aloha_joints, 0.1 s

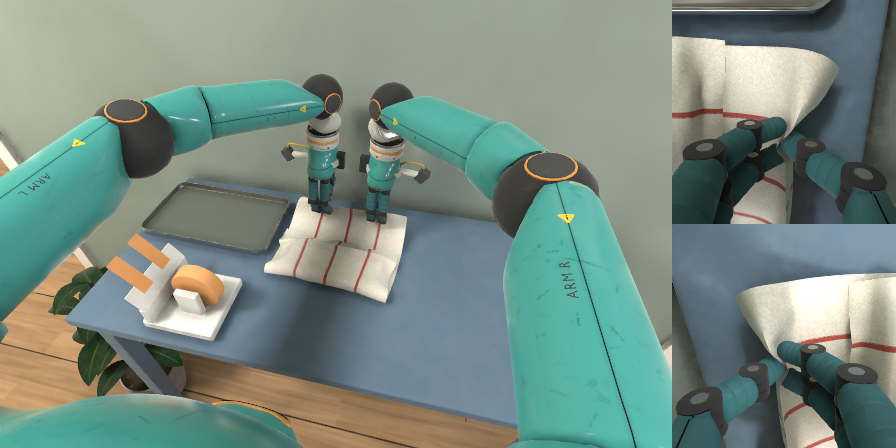R joints 115 32 -87 51 -78 84 46, 634 -62 46, -2 1 -100, -100 5 2, 0, tips 0 -9 147, 12 3 148, -12 4 148. L joints 116 29 -90 47 -75 84 38, 637 53 47, -3 -1 -100, 100 -5 -3, 0, tips 0 6 147, 12 -6 148, -12 -5 148. Torso joints 407. Base. Camera 87 -108 539, 70 17 -69, 24 -97 0
[2.027, 0.508, -1.567, 0.814, -1.304, 1.459, 0.664, 0.00, 0.000, 0.006, 0.147, 0.012, -0.006, 0.148, -0.012, -0.005, 0.148, 2.001, 0.550, -1.513, 0.882, -1.363, 1.468, 0.799, 0.00, 0.000, -0.009, 0.147, 0.012, 0.003, 0.148, -0.012, 0.004, 0.148, 0.407, 0.000, 0.000, 0.000]

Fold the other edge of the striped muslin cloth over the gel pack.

[2.027, 0.515, -1.567, 0.827, -1.305, 1.458, 0.668, 0.00, 0.000, -0.009, 0.140, 0.012, 0.005, 0.143, -0.012, 0.007, 0.143, 2.000, 0.556, -1.514, 0.891, -1.363, 1.468, 0.803, 0.00, 0.000, 0.005, 0.140, 0.012, -0.008, 0.142, -0.012, -0.008, 0.142, 0.407, 0.000, 0.000, 0.000]
